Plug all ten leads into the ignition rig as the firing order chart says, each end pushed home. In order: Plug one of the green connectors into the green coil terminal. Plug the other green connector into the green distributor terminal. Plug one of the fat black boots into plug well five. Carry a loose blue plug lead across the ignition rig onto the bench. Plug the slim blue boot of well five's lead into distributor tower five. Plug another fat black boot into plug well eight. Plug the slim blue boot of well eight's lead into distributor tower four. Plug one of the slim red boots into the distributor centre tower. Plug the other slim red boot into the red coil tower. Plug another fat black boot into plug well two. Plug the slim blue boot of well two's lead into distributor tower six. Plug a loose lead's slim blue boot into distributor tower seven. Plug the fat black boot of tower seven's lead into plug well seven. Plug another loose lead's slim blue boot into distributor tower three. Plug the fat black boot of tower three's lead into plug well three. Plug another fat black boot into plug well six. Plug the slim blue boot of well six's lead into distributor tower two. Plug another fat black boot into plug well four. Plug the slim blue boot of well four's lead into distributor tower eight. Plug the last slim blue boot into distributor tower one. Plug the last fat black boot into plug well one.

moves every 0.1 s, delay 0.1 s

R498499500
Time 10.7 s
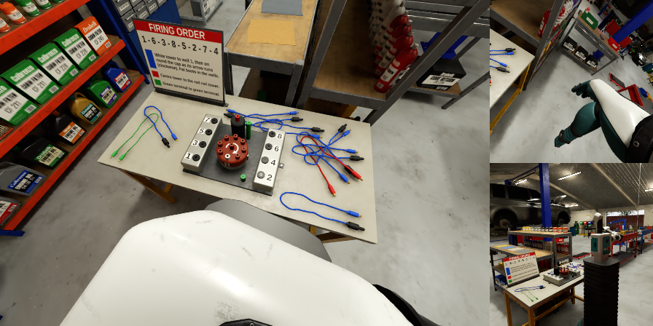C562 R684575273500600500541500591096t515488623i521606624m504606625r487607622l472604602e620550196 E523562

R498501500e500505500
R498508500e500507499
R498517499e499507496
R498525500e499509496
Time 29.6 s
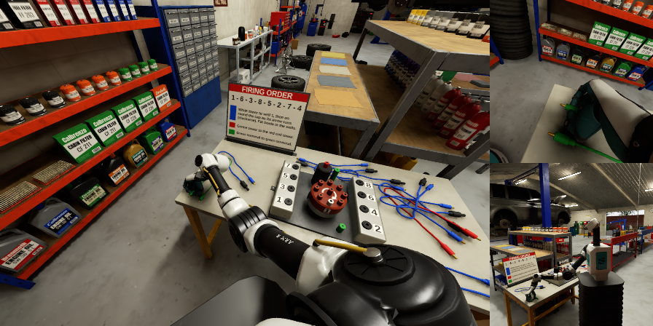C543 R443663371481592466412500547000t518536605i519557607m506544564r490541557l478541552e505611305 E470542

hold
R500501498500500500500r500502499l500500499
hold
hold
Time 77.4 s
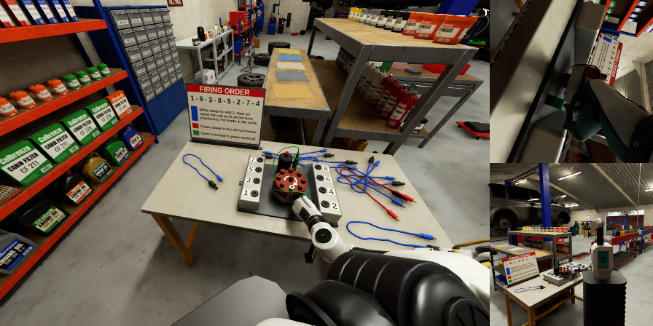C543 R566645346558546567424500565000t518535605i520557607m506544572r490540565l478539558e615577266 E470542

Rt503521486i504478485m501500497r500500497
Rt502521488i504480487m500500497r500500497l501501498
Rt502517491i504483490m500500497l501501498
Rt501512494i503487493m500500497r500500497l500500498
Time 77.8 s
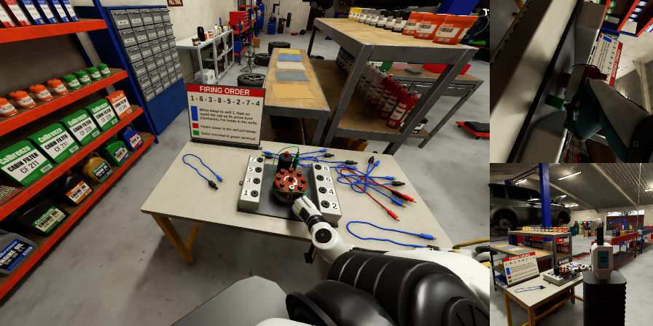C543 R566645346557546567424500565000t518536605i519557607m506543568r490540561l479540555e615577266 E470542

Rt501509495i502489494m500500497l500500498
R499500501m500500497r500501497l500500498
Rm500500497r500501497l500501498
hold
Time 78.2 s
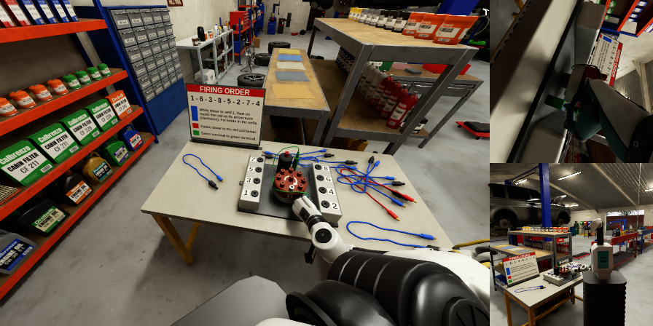C543 R566645346557546567424500565000t518535605i518557608m507544564r490541558l479540553e615577266 E470542

Rt502513494i503487493m500501498r500501498l500501499
Rt501511495i502488494l500501499
Rt502514493i503486492m500501499r499501499
Rt502517490i504483489m500501500r499502499
R499500500500501500500t502519489i504481487
R499502500500502501500t503521487i505479485
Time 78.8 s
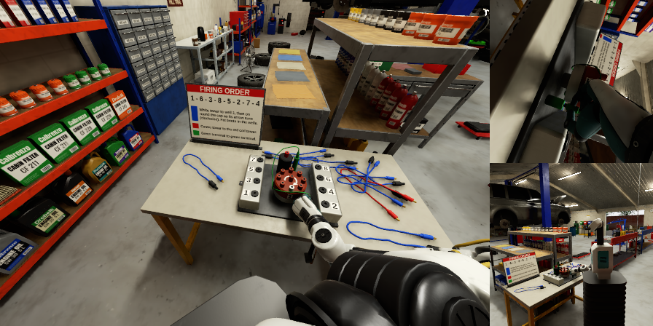C543 R567645346558546567424500565000t517536605i519557607m507545562r490543556l478542551e615578265 E470542

R499506499501503502500t503522486i505479484
R500509498502503502500
R501512498502503502500
R502513499501503502500
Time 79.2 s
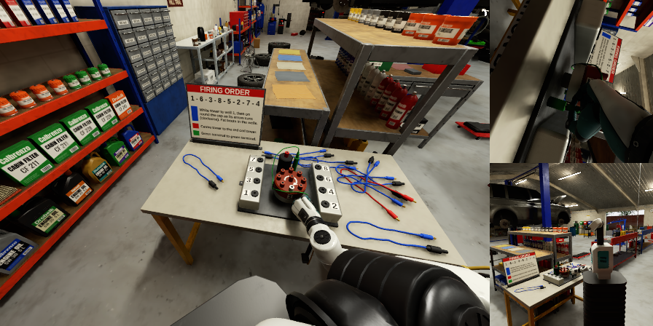C543 R566647346559546566427496568000t515537605i519557607m507545563r490543556l478542551e612589255 E470542

R501513499500503501500
R501513499499503500500
R501512500499504499500
R502509500498503499500
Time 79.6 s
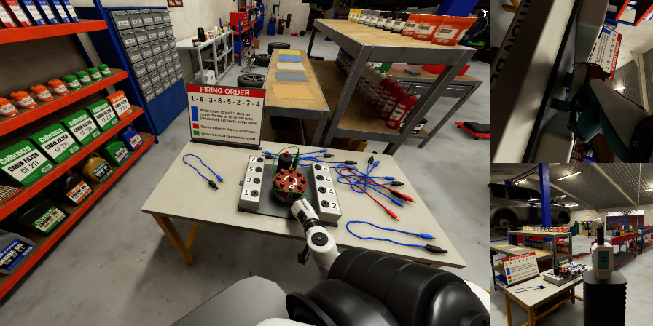C543 R566649346561546564430494571000t512537604i519557607m507545563r490543556l478542551e607596250 E470542

R502505500
R501501501497501498500
R501498502497501496500
R500496502i505477484
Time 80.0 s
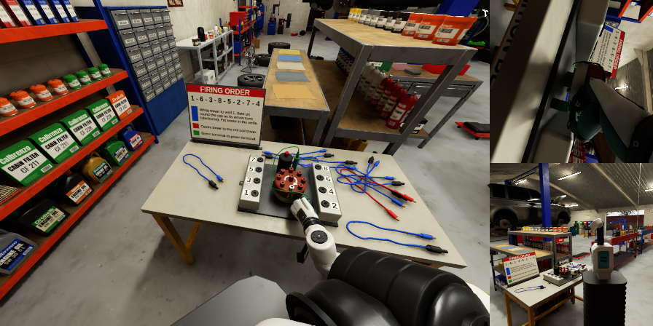C543 R566648346563548562431497572000t514537604i519557607m507545563r490543556l478542551e608595250 E470542

R500497501
hold
hold
R498497501
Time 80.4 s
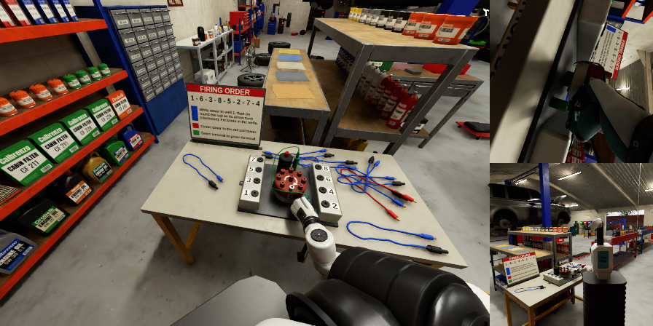C543 R567648345563547561431498572000t515536604i519557607m507545563r490543556l478542551e607595249 E470542

R497497501t504517491i503482489
R497498501500500500500t501506497i501493497
R497500501t500499500i500501500
Rt500497501i500503500
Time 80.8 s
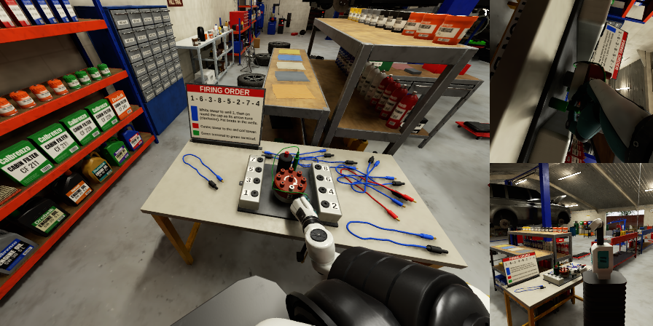C543 R566648346564547561431498573001t515535605i519558608m507545563r490543556l478542551e606597249 E470542

Rt500495501i499504499
Rt501491502i498509499m500499505r500498504l501498502
R498499500t502490502m500498507r500499504l501497503
R494494496t503496500m500499508r500498507l500499504
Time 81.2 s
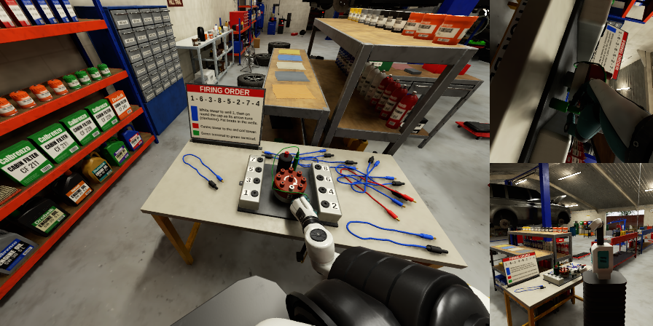C543 R566648345564547561431499572012t515526607i518564607m507544567r490541559l479540553e606597248 E470542

R488488492t502501499i499505501m500500506r500500504l500499503
R483482487m500500505r500500504
R481479482i500500501r500500502l500500502
R480476481i500498500r500500502l500500502
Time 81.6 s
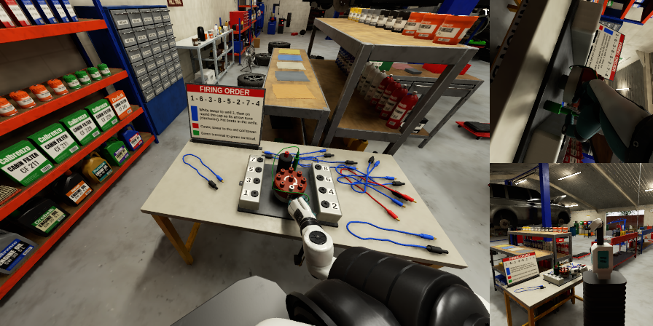C543 R561642341564547561431498572014t517527606i517569608m507543574r490541564l478539556e603600241 E470542

R480476482r500500502
R483480486l501500502
R488485491r500499501
R493492496r500499501l501500502
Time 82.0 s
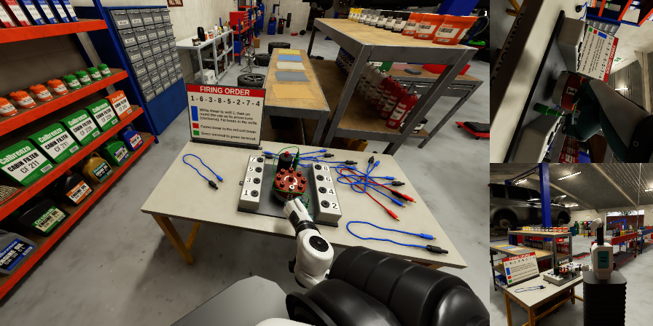C543 R555634335564547561431498573012t517528606i517567608m507543574r490541566l479539559e593608230 E470542

hold
hold
hold
hold
hold
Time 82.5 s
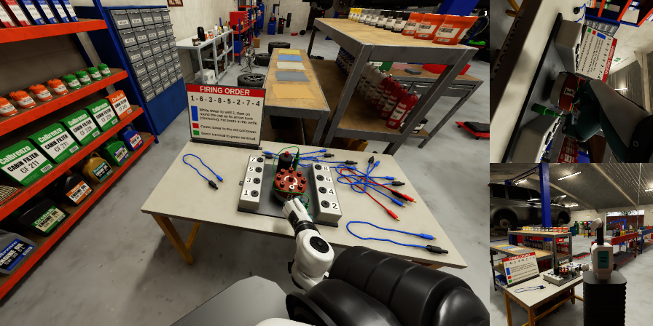C543 R554633334564547561431498573012t517528606i517567608m507543574r490540566l479539560e592608229 E470542

hold
R497500501
R496500501
hold
hold
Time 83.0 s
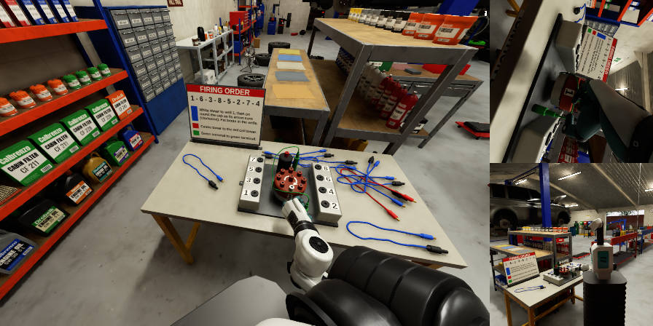C543 R554634335564547561431498573012t517528606i517567608m507543574r490540566l479539560e590610228 E470542

hold
R498491498503502500500t500497500i500502500
R496484496507504501500t499494501i499505500
R493479494512507502500
R491477494516509502500t500497500
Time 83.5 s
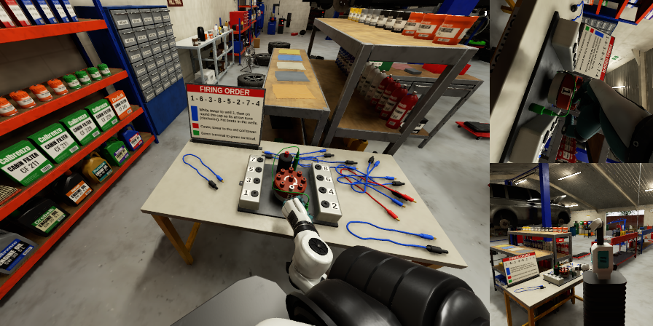C543 R553630333565543562434493575018t517524607i517570608m507543574r490540566l479539560e584612223 E470542

R490475498517510502500
R490472506516511502500
R494466518514512505500
R498462529511513507500
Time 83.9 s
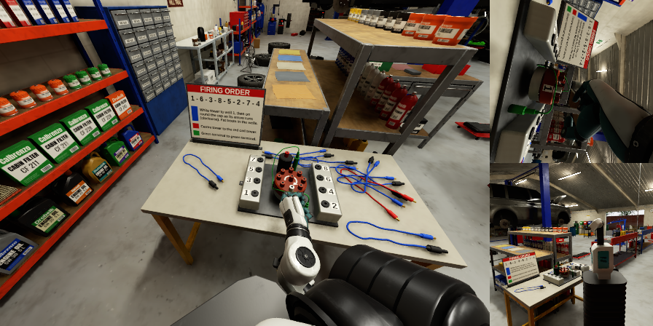C543 R551619334574532560446473580020t517522606i517572608m507543574r490540566l479539560e568622222 E470542

R502460538507512510500
R503461543502511512500
R501464547497508514500
R498469549493505515500
